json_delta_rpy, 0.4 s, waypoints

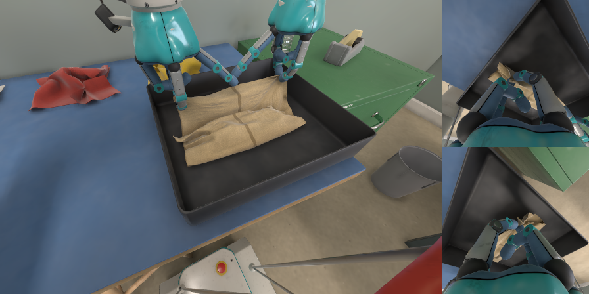R 387 -284 81, -1 0 -100, -99 16 1, 0, tips 0 -3 121, -17 0 79, 0 10 124, -98 0 107. L 389 -74 79, -1 -1 -100, 100 -8 -1, 0, tips 0 5 122, -17 0 79, 0 -8 122, -98 0 106. Base. Head -26 52. Camera 145 -33 253, 56 -27 -78, -44 -90 0

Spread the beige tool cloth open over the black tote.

{"right": {"position": {"x": -9.4, "y": -1.1, "z": 6.8}, "thumb": {"thumb_x": 0.0, "thumb_y": 2.8, "thumb_z": -1.7}, "index": {"index_x": 0.1, "index_y": 0.0, "index_z": -0.1}, "middle": {"middle_x": 0.0, "middle_y": -6.5, "middle_z": -2.6}, "ring": {"ring_x": -0.3, "ring_y": 0.0, "ring_z": -0.3}}, "left": {"position": {"x": -9.9, "y": 0.0, "z": 6.7}, "thumb": {"thumb_x": 0.0, "thumb_y": -2.8, "thumb_z": -1.4}, "index": {"index_x": 0.1, "index_y": 0.0, "index_z": 0.2}, "middle": {"middle_x": 0.0, "middle_y": 11.5, "middle_z": -7.3}, "ring": {"ring_x": 0.1, "ring_y": 0.0, "ring_z": 0.0}}}
